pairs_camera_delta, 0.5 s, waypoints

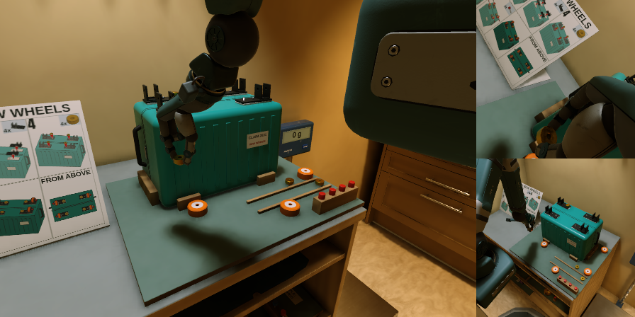R -112 -5 512, -1 91 42, -81 -26 52, 10, tips 15 29 124, 15 62 125, 6 45 63. Base. Camera 399, 1 -91 -41

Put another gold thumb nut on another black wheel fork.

position x=+21 y=-123 z=+72 rotation rx=-0.1 ry=+10.7 rz=+4.3 grip=-10 thumb thumb_x=+2 thumb_y=+13 thumb_z=-4 index index_x=+2 index_y=-12 index_z=-4 middle middle_x=+0 middle_y=+0 middle_z=+0 | base forward=+0 left=+0 turn_left=+0.0
